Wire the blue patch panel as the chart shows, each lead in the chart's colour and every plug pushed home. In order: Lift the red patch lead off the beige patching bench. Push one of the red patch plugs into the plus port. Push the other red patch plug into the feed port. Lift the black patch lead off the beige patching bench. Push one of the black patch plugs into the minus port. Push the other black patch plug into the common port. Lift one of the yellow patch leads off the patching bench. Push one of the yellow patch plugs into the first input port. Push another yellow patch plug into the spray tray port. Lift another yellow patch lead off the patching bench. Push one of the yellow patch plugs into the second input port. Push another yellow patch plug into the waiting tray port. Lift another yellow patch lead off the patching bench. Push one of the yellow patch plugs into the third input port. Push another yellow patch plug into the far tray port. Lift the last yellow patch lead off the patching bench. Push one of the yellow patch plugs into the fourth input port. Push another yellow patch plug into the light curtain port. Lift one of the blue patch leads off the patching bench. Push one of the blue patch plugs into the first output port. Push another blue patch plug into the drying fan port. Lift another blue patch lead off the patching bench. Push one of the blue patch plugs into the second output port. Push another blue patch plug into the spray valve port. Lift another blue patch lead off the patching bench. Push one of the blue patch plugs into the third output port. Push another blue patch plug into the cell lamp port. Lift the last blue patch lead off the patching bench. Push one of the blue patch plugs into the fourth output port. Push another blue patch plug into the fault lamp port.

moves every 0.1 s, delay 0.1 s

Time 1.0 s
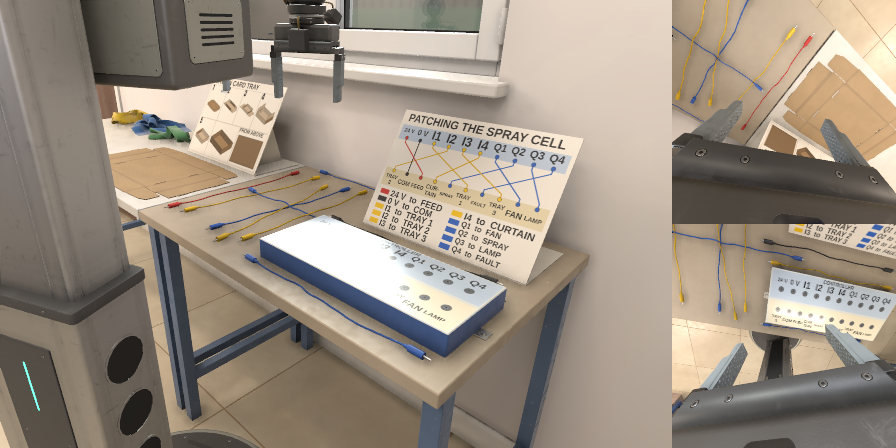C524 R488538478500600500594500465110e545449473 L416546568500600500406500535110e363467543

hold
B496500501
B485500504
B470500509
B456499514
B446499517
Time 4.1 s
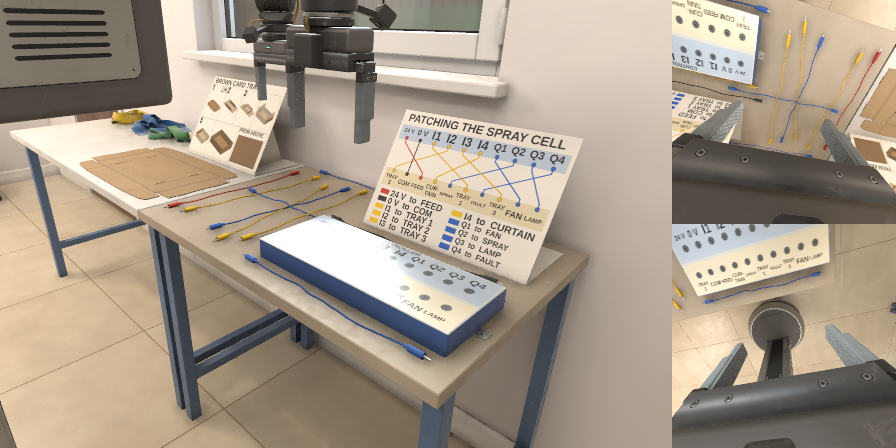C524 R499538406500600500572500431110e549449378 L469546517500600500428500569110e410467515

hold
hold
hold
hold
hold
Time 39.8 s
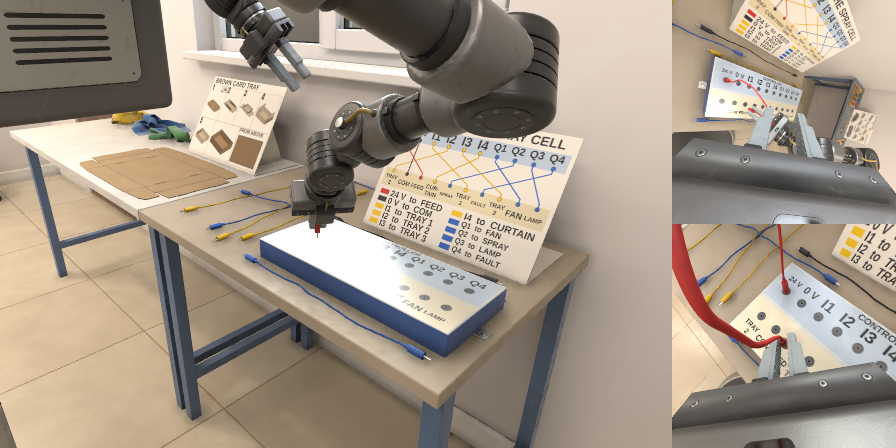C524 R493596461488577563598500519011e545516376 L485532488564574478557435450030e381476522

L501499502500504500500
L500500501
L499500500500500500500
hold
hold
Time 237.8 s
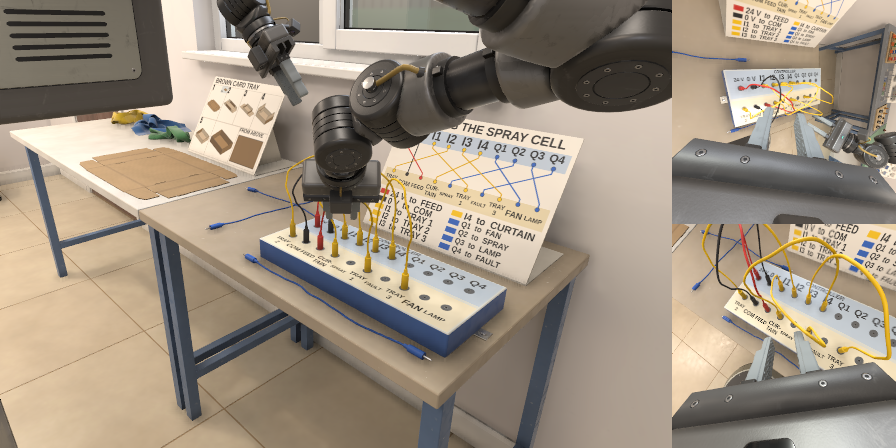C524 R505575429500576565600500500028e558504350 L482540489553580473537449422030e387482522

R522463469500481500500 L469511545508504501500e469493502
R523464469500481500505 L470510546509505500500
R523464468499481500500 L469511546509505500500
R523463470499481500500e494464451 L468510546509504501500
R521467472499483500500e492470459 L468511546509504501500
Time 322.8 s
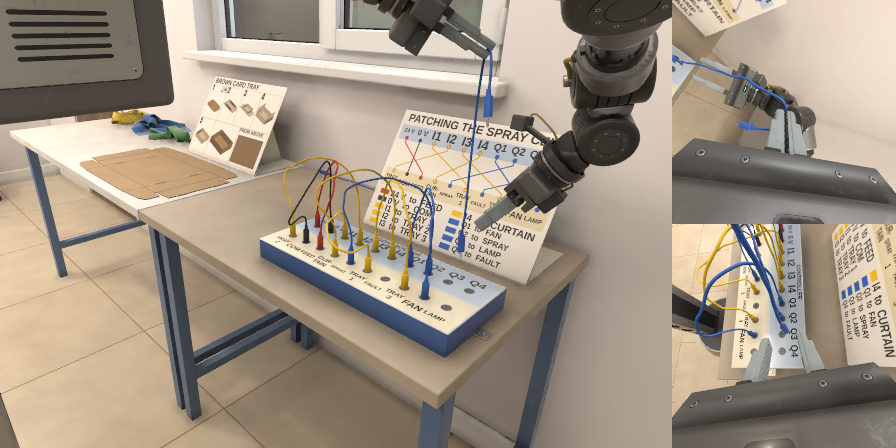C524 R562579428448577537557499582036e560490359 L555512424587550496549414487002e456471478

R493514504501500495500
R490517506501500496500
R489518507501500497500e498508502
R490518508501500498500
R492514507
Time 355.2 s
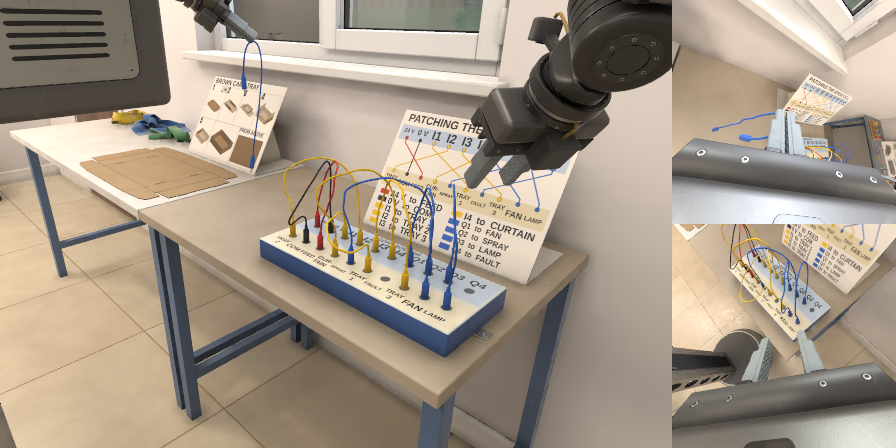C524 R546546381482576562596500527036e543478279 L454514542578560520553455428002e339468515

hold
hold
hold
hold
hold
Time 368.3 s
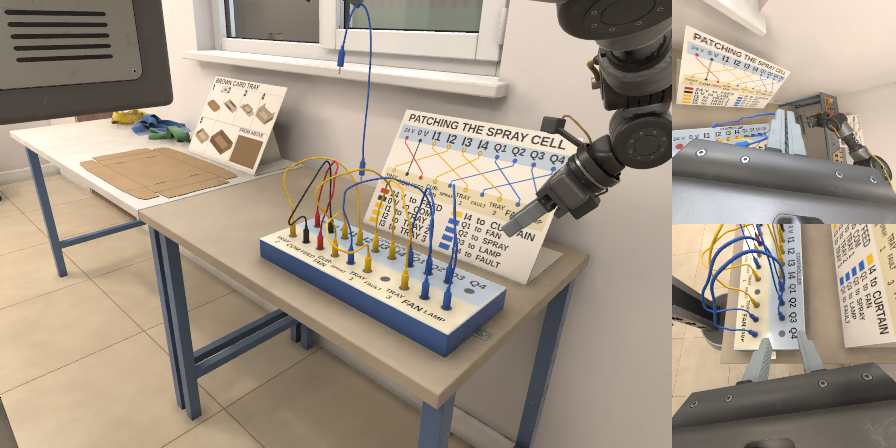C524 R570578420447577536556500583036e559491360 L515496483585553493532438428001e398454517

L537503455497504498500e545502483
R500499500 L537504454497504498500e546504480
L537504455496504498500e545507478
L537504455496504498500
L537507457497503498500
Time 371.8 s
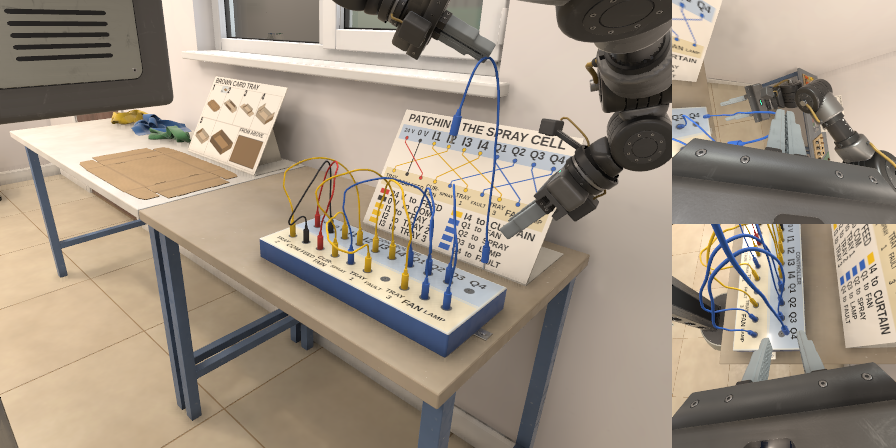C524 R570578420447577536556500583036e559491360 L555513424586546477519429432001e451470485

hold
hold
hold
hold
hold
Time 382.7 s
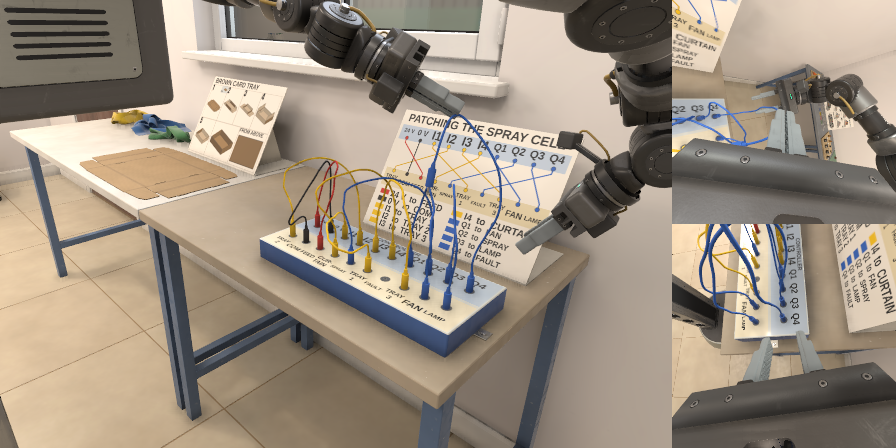C524 R575579412449577538560500580034e560491354 L547534426586546477519429432001e447484489

R506445495500510501505e505466463
R498448496500512501500
R488453496500514501500
R476462496500516500497
R466472496500517500500
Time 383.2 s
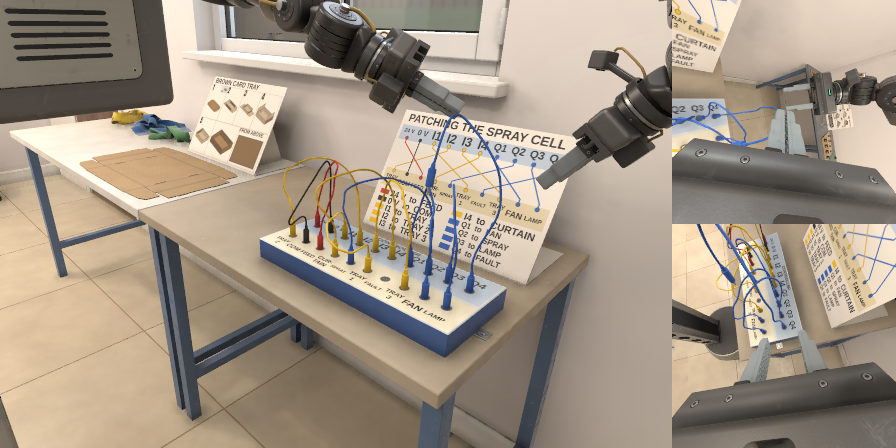C524 R576550409458577548576500565039e562476327 L547534426586546477519429432001e447484490

R456482496501517500500
R450489497501518501500
R446494500501519501500e491503464
R447496504501518501500
R453497507501516501500
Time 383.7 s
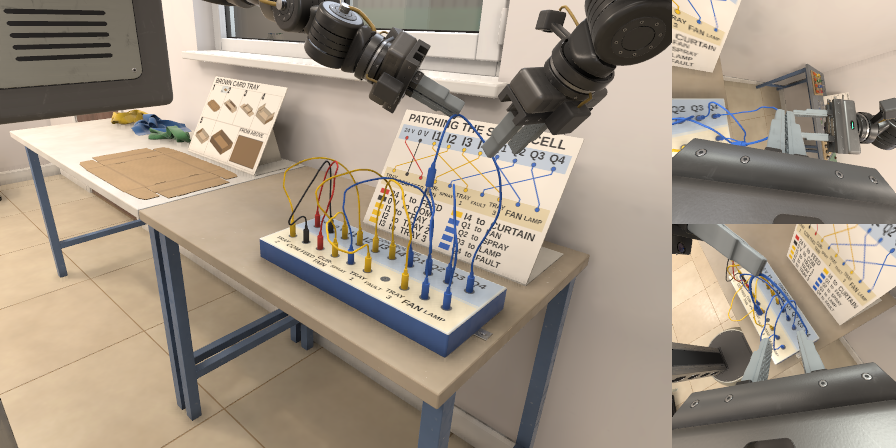C524 R555543408474577558591500541036e558478308 L547534426586546477519429432001e447484490

R461499509500514501500
R473499510500510501500
R482499509500507500500
R492500505
hold
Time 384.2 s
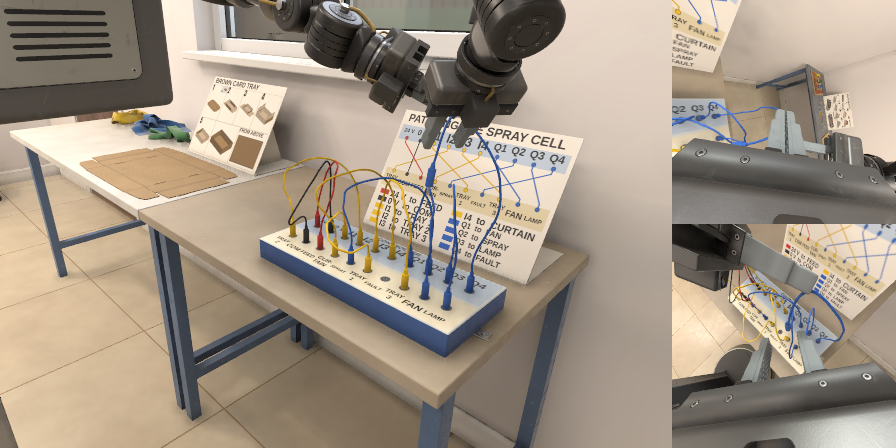C524 R538542412488577563598500519036e558478308 L547534426586546477519429432001e447484489

hold
hold
R501504501500500502500
R502508504500500503500
R504514507499500505500
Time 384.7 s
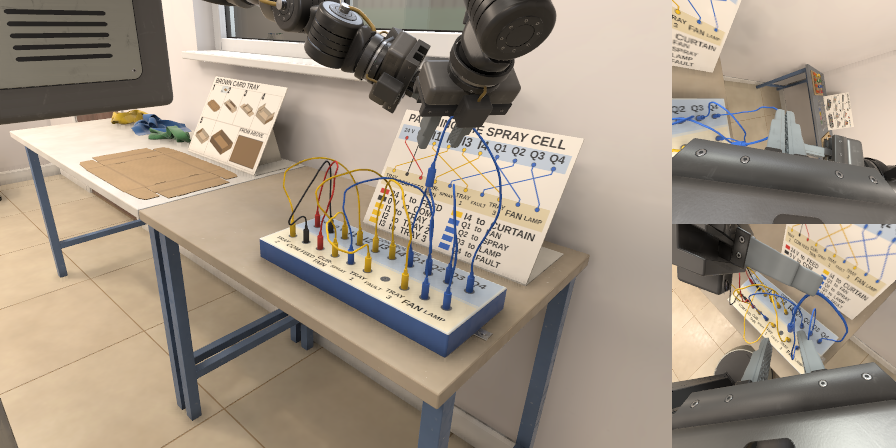C524 R537543413488577563598501519036e559479309 L547534426586546477519429432001e447484489

R504517510499500506500
R504522513499500506500
R501523516500500504500
R499521515500500502500
R497517513500500501500
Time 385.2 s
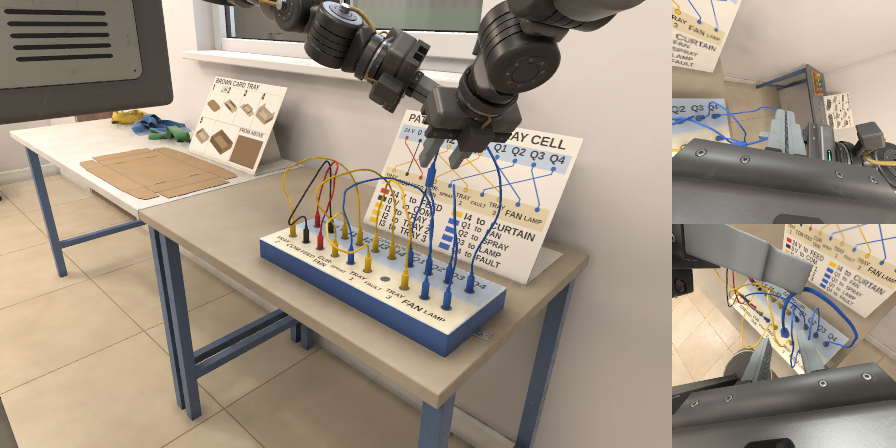C524 R539552418481576562598510519036e560484315 L547534426586546477519429432001e447484489

R497512509
R498507506
R498503503
hold
hold
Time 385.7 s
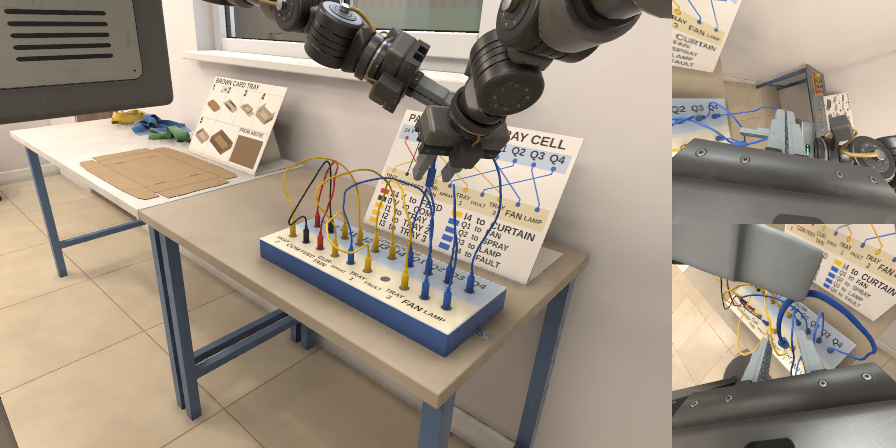C524 R538558423480576562598511519036e561487320 L547534426586546477519429432001e447484489

hold
R500500500500500500464
hold
hold
hold
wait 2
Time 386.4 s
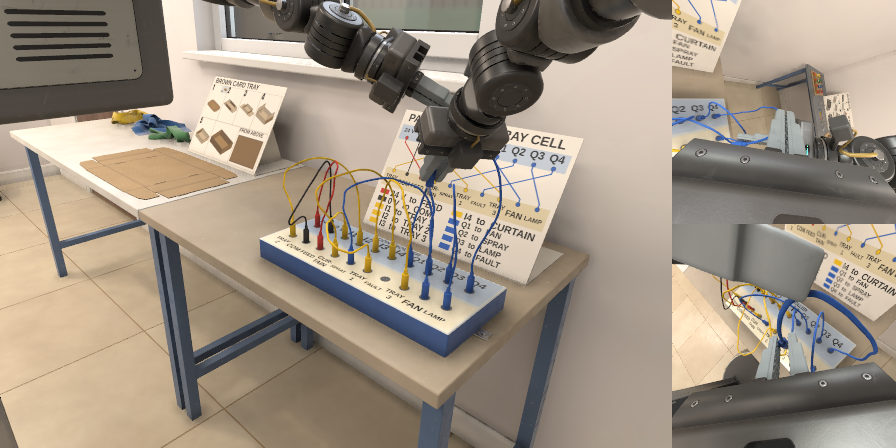C524 R538558423480576562598511519011e561487320 L547534426586546477519429432001e447484489

hold
hold
L500500500500500500529
hold
hold
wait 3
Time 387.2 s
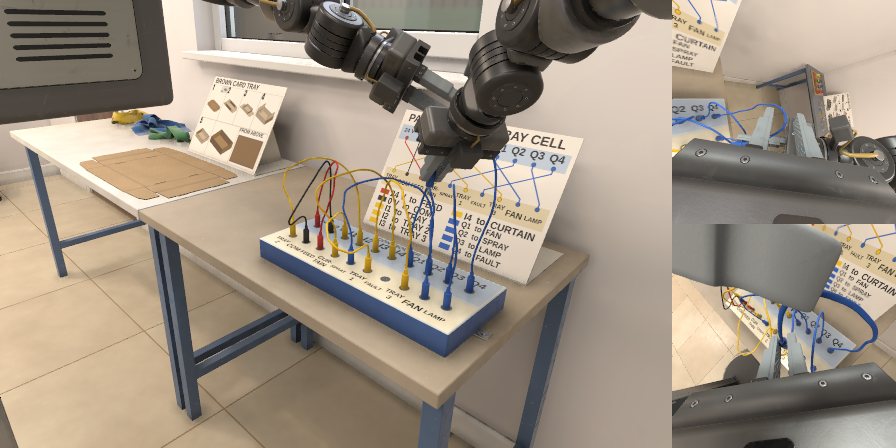C524 R538558423480576562598511519011e561487321 L547534426586546477519429432030e447484489

hold
hold
hold
L499499500
L498499499
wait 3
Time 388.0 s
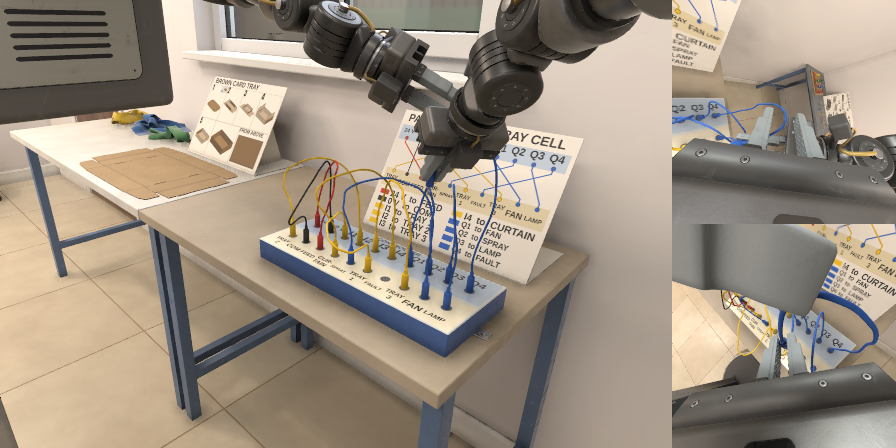C524 R538558423480576562598511519010e561487320 L547533426586546477519429432030e447484490

R495500496e500496498 L498499501499500502500
R488502491500501500500 L495498501499499504500
R478504484500502499500 L492496502498498507500
R470507479500503498500 L490496502496498510500
R464514476500503498500 L490493504495497513500
R464522479500504498500 L490492506494496515500
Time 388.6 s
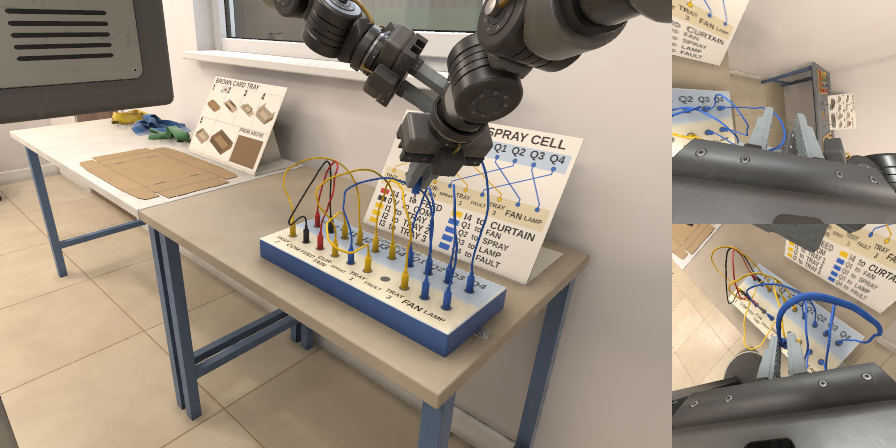C524 R530559417483576562598509516010e560488317 L544532427582553477527429435030e447480490

R469533487500505497500 L492491507494496516500
R477542496501506496500 L493491508495496516500
R486549506501506496500e493539515 L495491507496497514500
R495549514500506496500 L496493505496498512500
R502544521500505497500 L498495503497499508500
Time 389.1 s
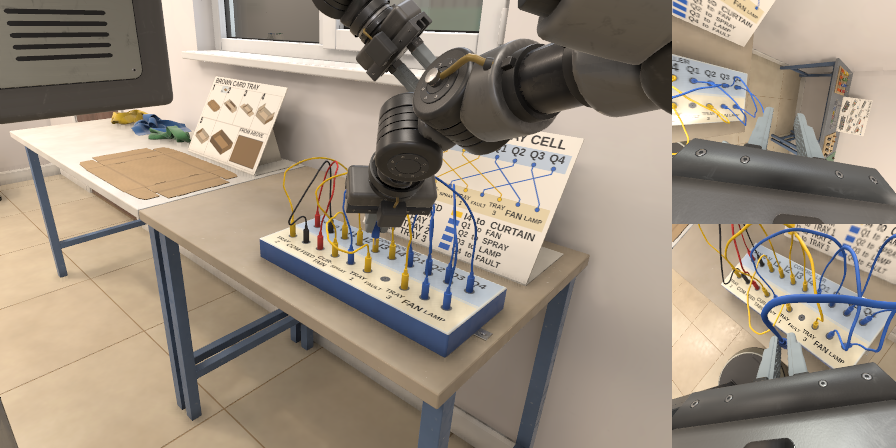C524 R516577412492577564600504508010e557503317 L540528430568570476549433444030e448470488

R506536525500504498500 L499497502499499504500
R511527528
R514519529501501499500
R515513527
R513510524
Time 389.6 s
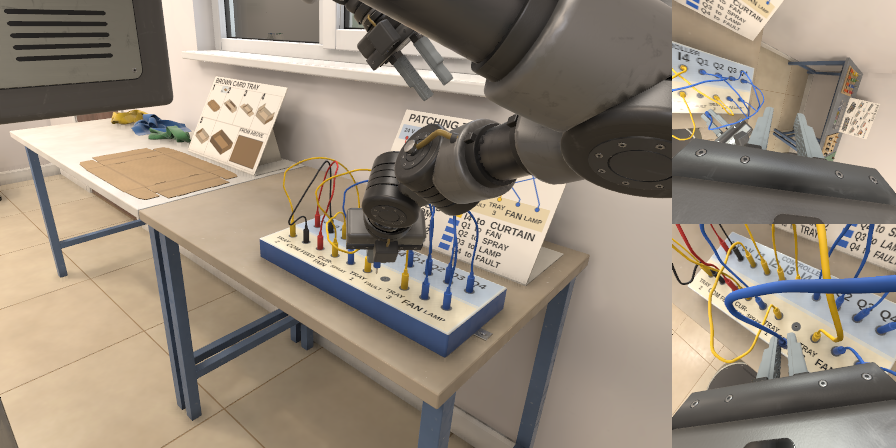C524 R520594425498577564600501502011e554515330 L540527431563574475555436446030e449467487

R510506518e500501518
R506504511
R503502505
hold
hold
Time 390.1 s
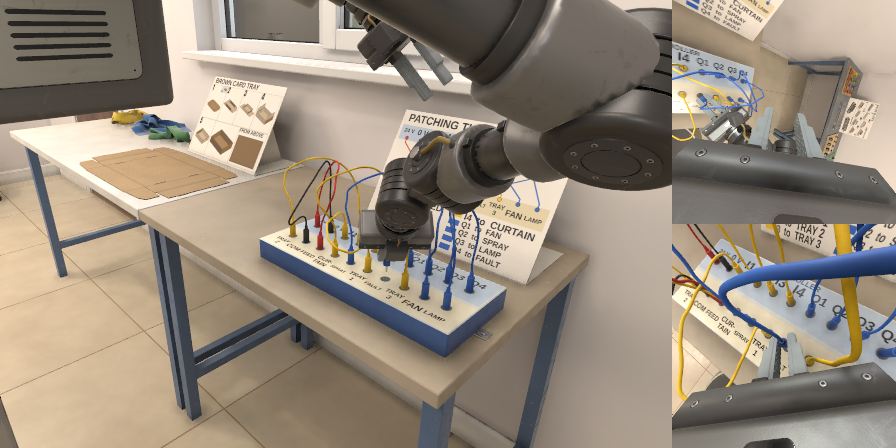C524 R524598433498576564600501502011e554516337 L540527431563574475555436446030e449467487

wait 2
R500501501
R500502501
R499505501
R499507500
R499509500
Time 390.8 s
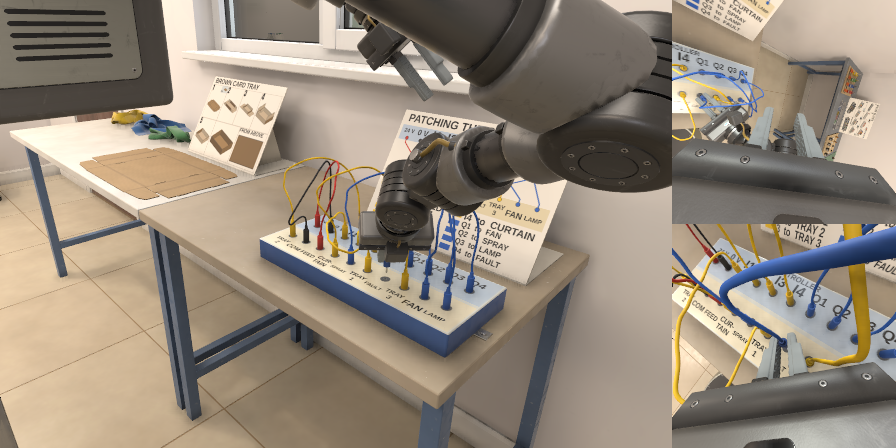C524 R524599433498576564600501502011e554517337 L540527431563574475555436446030e449467487

R500509500
R500510500
R500510500
R500510500
R500510500 L500500501
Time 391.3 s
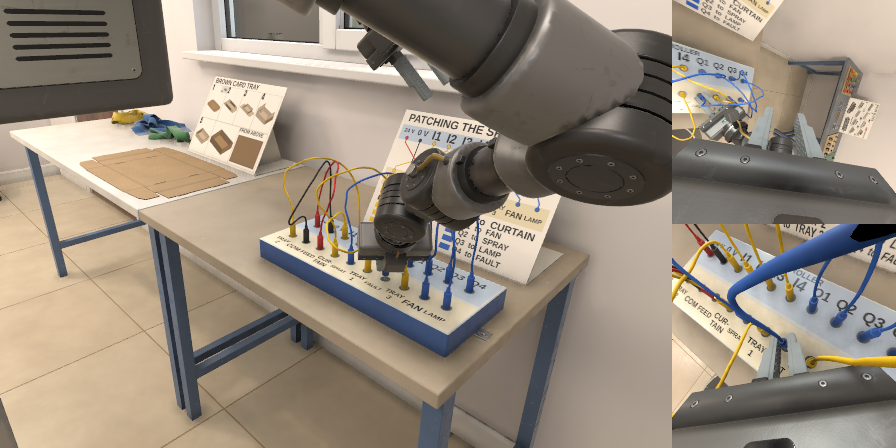C524 R524603433498576565600501502011e552520338 L540527431563574475555436446030e449467487

R500509500
R500509500
hold
hold
R500503500
R500502500499500500515
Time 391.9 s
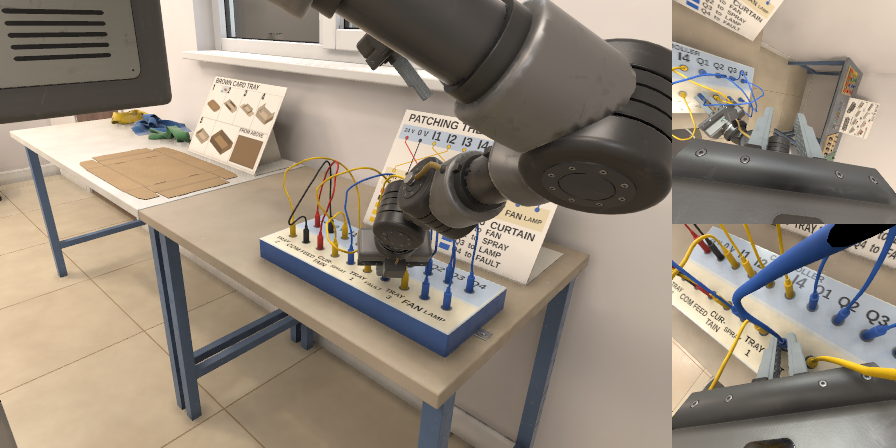C524 R524605433499576565600500502011e552521338 L539527431563574475555436446030e449468487

hold
hold
hold
hold
hold
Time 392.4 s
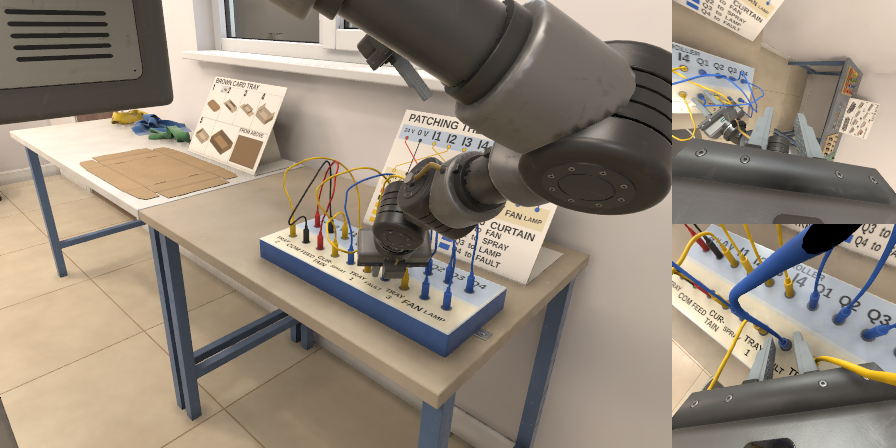C524 R524606433499576565600500502026e552522338 L540527431563574475555436446030e449467487

R500496497
R500492494
R501485488
R501479482e508483483
R501470476
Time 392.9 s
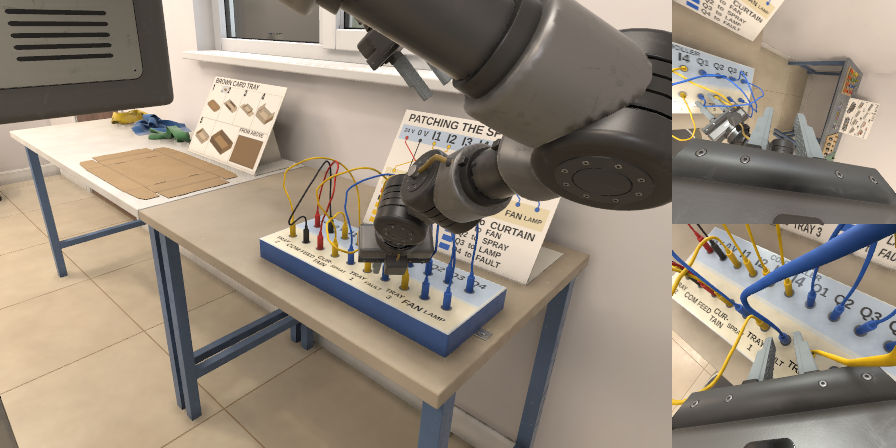C524 R524602430499576564600500502026e553520335 L540527431563574475555436446030e449467487

R500464473500500501505
R500459473
R500456475500500500513
R500453480
R500450485500500500510e507465482
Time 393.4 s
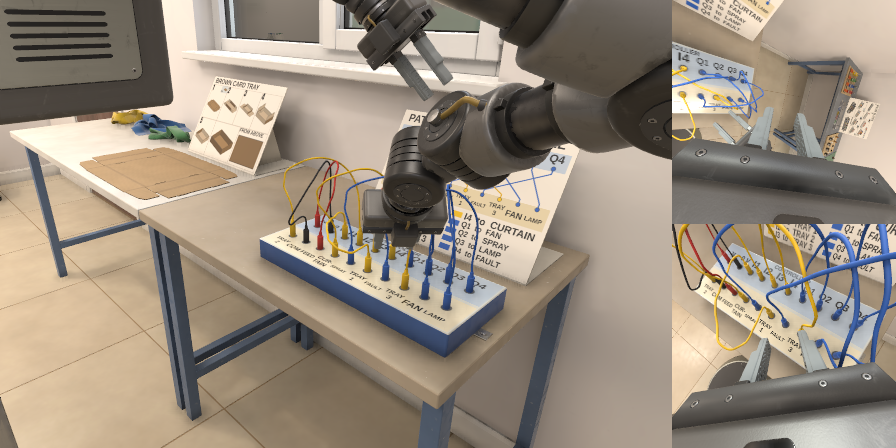C524 R525582416499576565600501501039e556507321 L540527431563574475555436446030e449468487

R500448489
R500448492499500500508
R500452494
R500459495500499500503
R500471496
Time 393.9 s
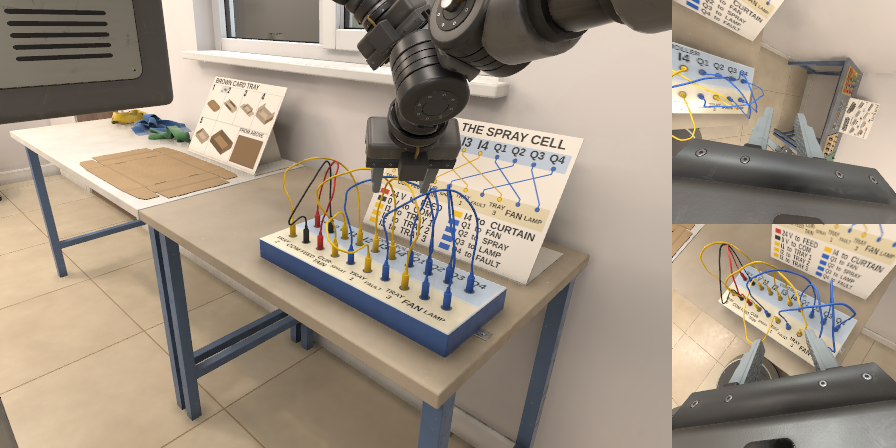C524 R525557411499576564600500501060e559490315 L540527431563574475555436446030e449467487

R501481497
R500491499
hold
hold
hold
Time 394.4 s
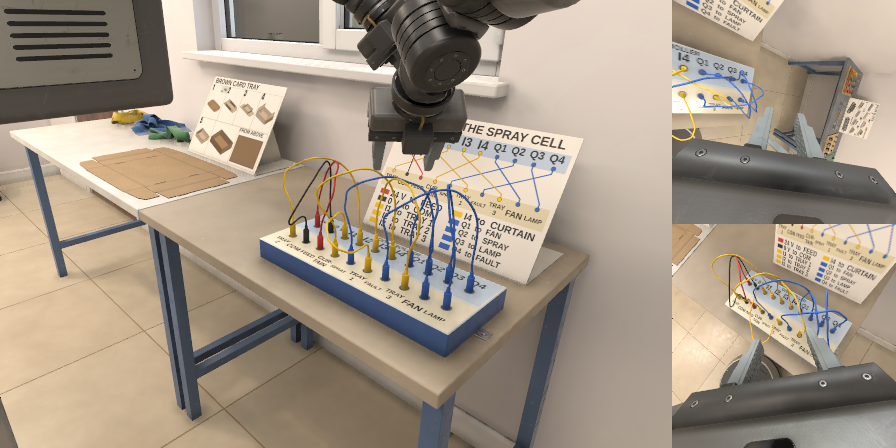C524 R525550410498576565600501502060e559484313 L540527431563574475555436446030e449467487

hold
hold
hold
hold
hold
